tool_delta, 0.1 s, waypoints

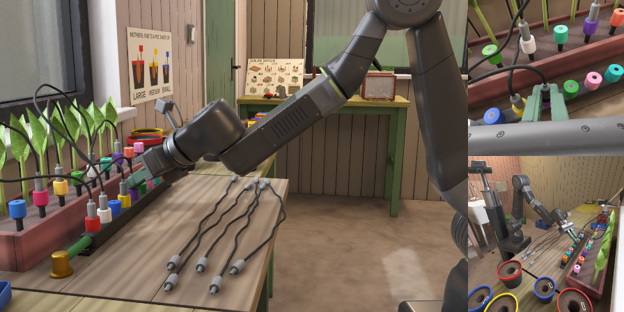R -195 246 873, -73 56 39, 48 0 88, 11. Base. Camera 314, 0 22 98, 100 0 0

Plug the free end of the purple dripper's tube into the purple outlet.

R498500502500501500489 B500500500
